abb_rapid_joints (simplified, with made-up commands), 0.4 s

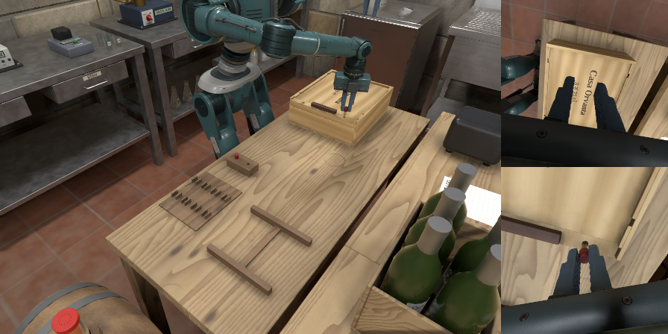R joints 91 7 -104 77 -86 77 129, 478 21 945, -1 0 -100, 86 51 -1, 13. L joints 107 76 -79 113 -75 113 131, 359 359 1167, -1 0 -100, 100 -1 -1, 26. Torso joints 449. Base. Camera 891 -1002 1537, -49 60 -63, 77 64 0
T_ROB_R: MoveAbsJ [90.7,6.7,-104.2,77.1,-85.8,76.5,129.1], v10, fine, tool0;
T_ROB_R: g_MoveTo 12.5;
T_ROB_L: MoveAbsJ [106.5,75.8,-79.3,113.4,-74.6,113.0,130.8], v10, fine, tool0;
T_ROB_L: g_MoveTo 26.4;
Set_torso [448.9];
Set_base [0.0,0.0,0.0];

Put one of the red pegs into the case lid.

T_ROB_R: MoveAbsJ [89.7,6.5,-104.8,76.6,-86.6,75.6,129.0], v30, fine, tool0;
T_ROB_R: g_MoveTo 0.0;
